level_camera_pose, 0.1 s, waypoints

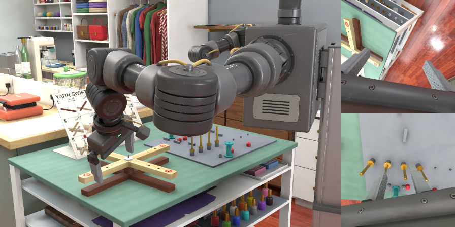R 124 458 1727, 0 100 0, 43 0 90, 47. L -143 359 955, -1 89 46, -56 38 -74, 110. Base. Camera 600, 0 24 97, 100 1 0
R531615682500600500543500590047 L464590489499589546444538426110 B500500500

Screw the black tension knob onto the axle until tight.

L464594506504586551426537443110
